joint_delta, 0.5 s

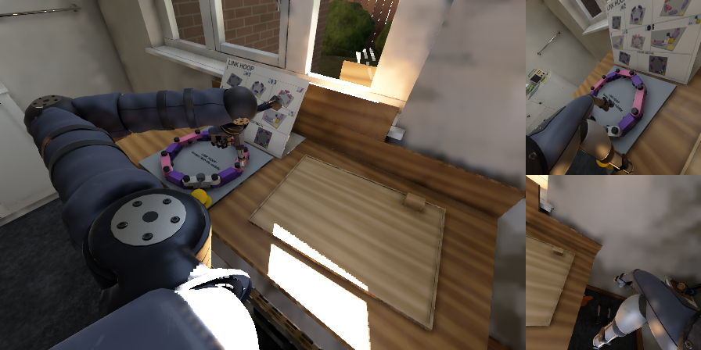R joints 111 36 -79 112 79 -96 74, 500 -97 1061, 0 0 -100, 100 0 0, 96, tips 15 -12 123, 21 106 124, 4 106 125, -13 107 122, -28 104 102. L joints 80 106 -78 130 58 -102 107, 314 541 889, 0 0 -100, -7 -100 0, 96, tips 15 12 123, 24 -106 124, 6 -107 125, -10 -41 66, -22 -39 60. Torso joints 567. Head 56 43. Camera 97 69 1284, 41 60 -68, 83 -56 0

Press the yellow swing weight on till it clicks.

done
